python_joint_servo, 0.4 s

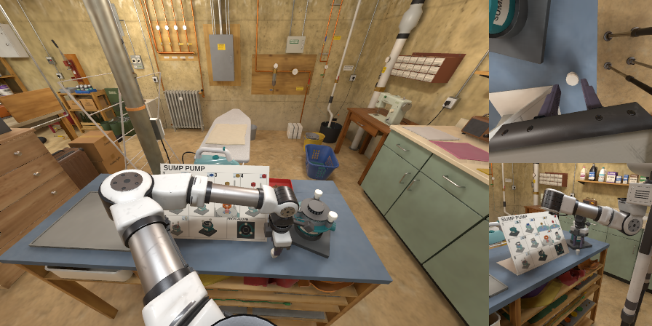R joints -48 102 97 136 86 76 0, 558 -111 68, 0 0 -100, -100 -5 0, 40. Torso joints 670. Base. Camera 258 0 629, 82 -1 -57, -1 -100 0
arm.servo_j([-0.836, 1.788, 1.692, 2.370, 1.503, 1.328, 0.008])
arm.gripper.move(0.040)
torso.move(0.670)
base.move(0.000, 0.000, 0.000)

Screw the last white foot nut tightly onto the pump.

arm.servo_j([-0.822, 1.763, 1.754, 2.378, 1.569, 1.302, -0.014])
